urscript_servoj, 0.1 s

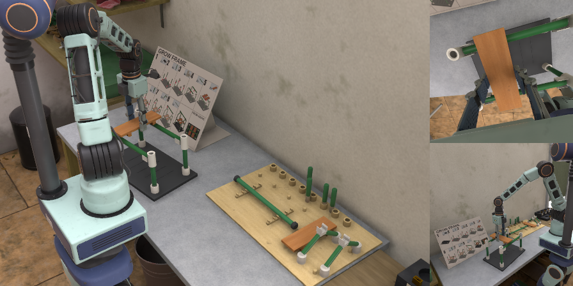R joints -75 23 -28 110 14 50 30, 311 352 1040, 1 0 -100, 17 -99 0, 56. Torso joints 425. Base. Camera -367 -1116 2012, 47 68 -56, 82 -57 -1
servoj([-1.3046, 0.4094, -0.4905, 1.9145, 0.2403, 0.8712, 0.5253])
rq_move(152)
set_torso([0.425])
set_base([0.000, 0.000, 0.0000])

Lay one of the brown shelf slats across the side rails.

servoj([-1.3041, 0.4185, -0.4861, 1.9177, 0.2448, 0.8604, 0.5271])
rq_move(170)
